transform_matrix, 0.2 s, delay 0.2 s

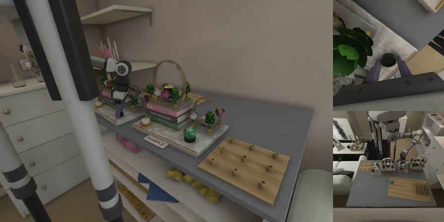R 537 41 34, -7 25 -96, -97 -25 0, 44. Base. Camera -133 -405 351, 88 26 -39, 25 -96 -7
matrix: 0.245 -0.967 -0.068 0.537 -0.933 -0.254 0.254 0.041 -0.263 0.001 -0.965 0.034; gripper: 0.044
base: 0.000 0.000 0.000

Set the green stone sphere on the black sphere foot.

matrix: 0.245 -0.967 -0.068 0.538 -0.933 -0.254 0.254 0.040 -0.263 0.002 -0.965 0.038; gripper: 0.057
